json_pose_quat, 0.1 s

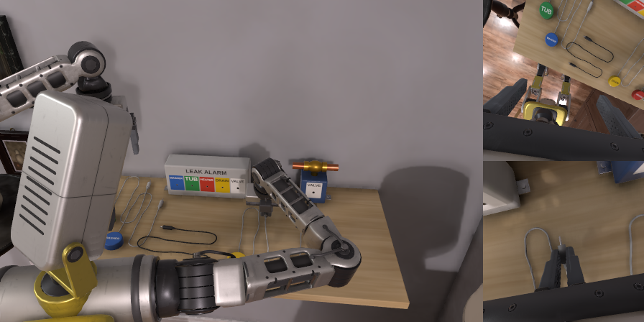R 444 -414 918, 34 -6 -94, -19 -98 0, 10. L 340 -33 1232, 0 0 -100, 0 -100 0, 110. Base. Camera -438 -265 1698, 83 -7 -56, -10 -99 -2
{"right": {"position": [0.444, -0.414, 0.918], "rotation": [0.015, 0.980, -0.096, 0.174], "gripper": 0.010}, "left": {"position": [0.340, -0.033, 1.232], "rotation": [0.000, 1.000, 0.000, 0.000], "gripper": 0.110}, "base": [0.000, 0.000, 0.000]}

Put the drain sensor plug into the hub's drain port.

{"right": {"position": [0.462, -0.375, 0.934], "rotation": [0.016, 0.980, -0.100, 0.174], "gripper": 0.000}}
